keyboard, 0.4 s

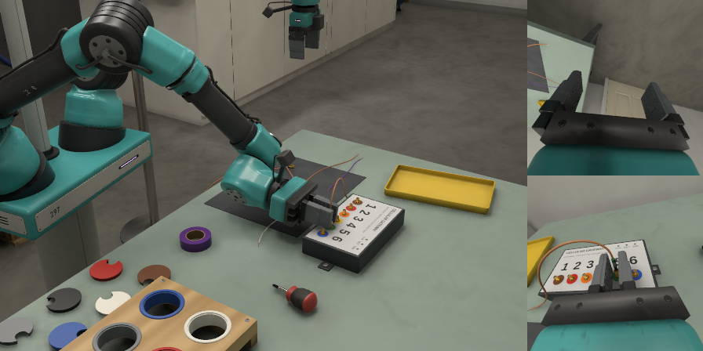R 111 621 1003, 84 11 -52, -53 0 -85, 13. L 101 483 1624, 0 100 0, 43 0 90, 94. Camera 684, -1 47 88, 100 2 0

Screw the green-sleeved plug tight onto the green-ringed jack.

R> a1 s2 q22 x13
